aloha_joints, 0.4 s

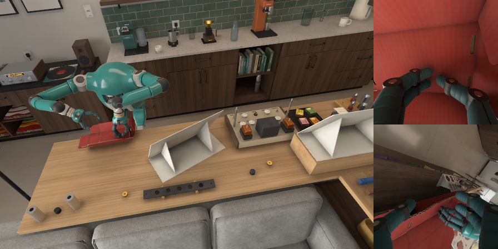R joints 95 77 -49 119 119 -54 -65, 458 -45 923, -1 78 -63, -56 52 65, 68, tips 0 -43 145, 12 42 147, -12 42 147. L joints 128 71 -83 105 -79 77 155, 545 145 888, 16 -14 -98, -4 99 -15, 7, tips 0 9 142, 12 -13 145, -12 -15 147. Torso joints 326. Base. Camera 1511 638 1854, -73 -5 -68, 0 100 -7
[2.236, 1.242, -1.449, 1.837, -1.375, 1.352, 2.711, 0.05, 0.000, 0.009, 0.142, 0.012, -0.013, 0.145, -0.012, -0.015, 0.147, 1.655, 1.337, -0.855, 2.075, 2.073, -0.937, -1.139, 0.54, 0.000, -0.043, 0.145, 0.012, 0.042, 0.147, -0.012, 0.042, 0.147, 0.326, 0.000, 0.000, 0.000]

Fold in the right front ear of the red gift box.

[2.226, 1.239, -1.455, 1.836, -1.380, 1.344, 2.710, 0.09, 0.000, 0.014, 0.145, 0.012, -0.015, 0.146, -0.012, -0.015, 0.146, 1.679, 1.205, -0.827, 1.929, 2.106, -0.934, -1.172, 0.54, 0.000, -0.044, 0.145, 0.012, 0.042, 0.147, -0.012, 0.042, 0.147, 0.326, 0.000, 0.000, 0.000]
